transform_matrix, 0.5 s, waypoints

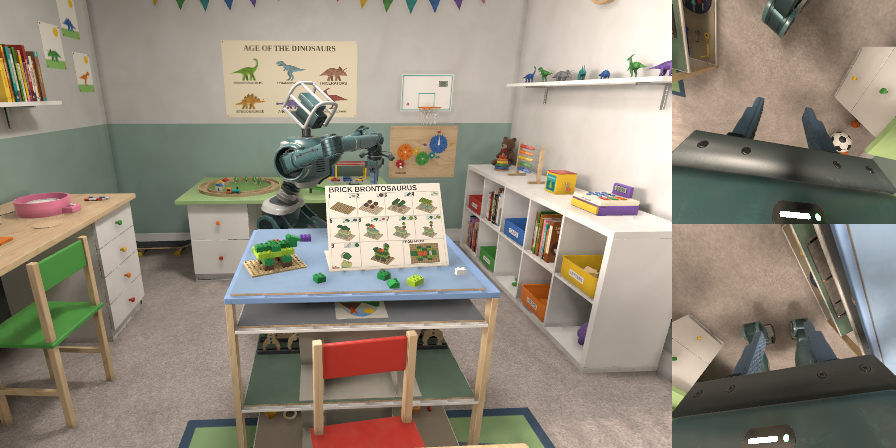R 416 -75 170, 0 -2 -100, 8 -100 2, 54. L 328 252 130, -1 0 -100, -47 88 0, 54. Base. Camera 948 -1921 584, -35 89 -31, 93 37 0
right matrix: 0.997 0.080 -0.001 0.416 0.080 -0.997 -0.018 -0.075 -0.002 0.018 -1.000 0.170; gripper: 0.054
left matrix: -0.885 -0.466 -0.010 0.328 -0.466 0.885 -0.004 0.252 0.011 0.001 -1.000 0.130; gripper: 0.054
base: 0.000 0.000 0.000

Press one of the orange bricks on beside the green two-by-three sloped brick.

left matrix: -0.889 -0.457 -0.007 0.328 -0.457 0.889 -0.002 0.251 0.007 0.001 -1.000 0.131
base: 0.110 0.016 -0.234
